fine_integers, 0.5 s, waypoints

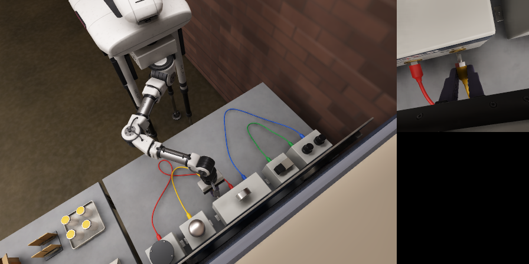R 845 -105 56, 32 0 -95, -1 -100 0, 17. Base. Camera 1042 -269 1177, -40 22 -89, 55 83 -5
84485,-10464,5596,-30969,140,-5096,1652,0,0,0

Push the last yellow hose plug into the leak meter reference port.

85878,-10429,5644,-30998,136,-5084,0,8,-22,-1
